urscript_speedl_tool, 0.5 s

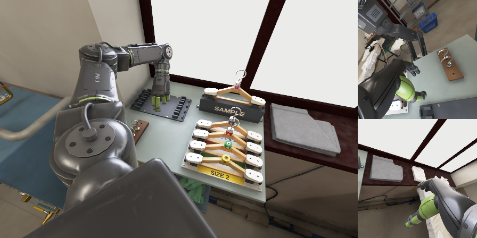R 516 242 153, 0 100 0, 81 0 59, 96, tips 15 -12 123, 21 106 124, 4 106 125, -13 107 122, -28 104 102. L -92 497 542, 0 100 0, 10 0 99, 54, tips 16 -12 124, 24 -81 126, 6 -81 125, -10 -40 66, -21 -39 60. Base. Head 54 48. Camera 642, 0 74 67, 100 0 0

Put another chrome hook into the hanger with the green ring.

speedl(in_tool([-0.001, -0.001, 0.000, 0.00, 0.00, 0.00]), a=5) # right
rq_move(0) # right
set_thumb([0.000, 0.000, 0.000]) # right
set_index([0.000, 0.000, 0.000]) # right
set_middle([0.000, 0.000, 0.000]) # right
set_ring([0.000, 0.000, 0.000]) # right
set_little([0.000, 0.000, 0.000]) # right
speedl(in_tool([0.203, -0.085, 0.045, -0.01, 0.00, -1.38]), a=5) # left
rq_move(111) # left
set_thumb([0.000, 0.000, 0.000]) # left
set_index([0.000, 0.000, 0.000]) # left
set_middle([0.000, 0.000, 0.000]) # left
set_ring([0.000, 0.000, 0.000]) # left
set_little([0.000, 0.000, 0.000]) # left
set_base([0.000, 0.000, 0.000])
set_head([0.00, 0.00])
